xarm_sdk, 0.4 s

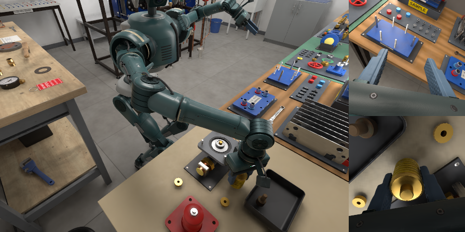R 570 -424 825, 1 0 -100, -75 -67 -1, 42. L 465 381 1047, 84 0 -55, 0 -100 -1, 60. Base. Camera 503 -777 1354, -31 67 -67, 90 43 1
right.set_servo_cartesian([570.1, -423.8, 824.8, -179.7, -0.3, -48.3])
right.set_gripper_position(328)
left.set_servo_cartesian([464.8, 381.1, 1046.7, -179.3, -56.7, -0.5])
left.set_gripper_position(465)
base.move(0.0, 0.0, 0.0)

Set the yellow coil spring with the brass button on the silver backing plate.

right.set_servo_cartesian([559.8, -415.1, 912.9, -179.4, -0.3, -36.9])
right.set_gripper_position(251)
left.set_servo_cartesian([464.2, 381.4, 1046.9, -179.4, -56.8, -0.4])
base.move(0.0, 0.1, 0.0)
